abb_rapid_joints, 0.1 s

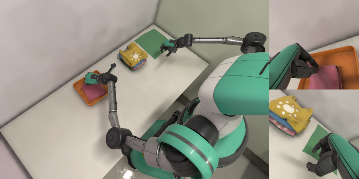R joints 84 86 -98 117 53 -44 47, 469 -353 129, 0 -1 -100, 100 0 0, 17, tips 15 24 124, 15 70 126, 6 43 74, -10 40 66, -21 39 60. L joints 51 21 -54 74 0 -70 71, 660 164 76, 21 10 -97, -89 -40 -24, 0, tips 10 -42 125, 17 -53 126, 6 -45 63, -10 -43 56, -22 -42 51. Torso joints 277. Base. Camera 158 403 992, 26 -39 -88, -72 -69 10
T_ROB_R: MoveAbsJ [84.0,85.7,-98.1,116.6,52.8,-44.5,47.1], vmax, fine, tool0;
T_ROB_R: g_MoveTo 17.5;
T_ROB_R: Set_thumb [15.1,24.0,124.3];
T_ROB_R: Set_index [15.1,69.7,125.6];
T_ROB_R: Set_middle [6.2,43.2,74.0];
T_ROB_R: Set_ring [-9.7,40.5,66.0];
T_ROB_R: Set_little [-21.5,38.9,59.6];
T_ROB_L: MoveAbsJ [50.9,21.1,-53.9,73.6,-0.4,-70.4,70.5], vmax, fine, tool0;
T_ROB_L: g_MoveTo 0.0;
T_ROB_L: Set_thumb [9.6,-42.4,124.6];
T_ROB_L: Set_index [17.0,-53.1,126.0];
T_ROB_L: Set_middle [6.2,-44.8,63.0];
T_ROB_L: Set_ring [-10.5,-42.6,56.0];
T_ROB_L: Set_little [-21.9,-42.1,51.0];
Set_torso [277.2];
Set_base [0.0,0.0,0.0];

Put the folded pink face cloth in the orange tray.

T_ROB_R: g_MoveTo 17.3;
T_ROB_R: Set_thumb [15.3,23.9,124.3];
T_ROB_R: Set_index [15.0,70.3,125.6];
T_ROB_R: Set_middle [6.1,43.2,74.1];
T_ROB_R: Set_little [-21.3,38.9,59.7];
T_ROB_L: MoveAbsJ [51.3,19.2,-54.1,69.7,-1.8,-69.0,71.9], vmax, fine, tool0;
T_ROB_L: Set_thumb [18.8,-75.4,108.5];
T_ROB_L: Set_index [22.7,-21.4,108.6];
T_ROB_L: Set_middle [6.2,-44.8,62.9];
T_ROB_L: Set_ring [-10.7,-42.9,55.8];
T_ROB_L: Set_little [-21.3,-41.2,51.3];
